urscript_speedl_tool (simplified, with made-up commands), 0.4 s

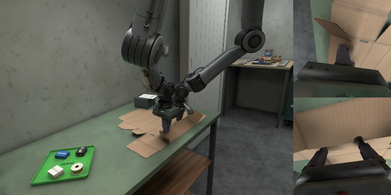R 120 465 902, -19 96 19, -71 0 -71, 93. L 69 439 778, 0 100 0, -72 0 70, 0. Base. Camera 483, -2 32 95, 100 6 0

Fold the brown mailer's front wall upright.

right: speedl(in_tool([0.000, 0.000, 0.000, 0.00, 0.00, 0.00]), a=5)
right: rq_move(1)
left: speedl(in_tool([0.039, 0.066, -0.085, 0.00, -0.01, -0.62]), a=5)
left: rq_move(252)
set_base([0.000, 0.000, 0.000])
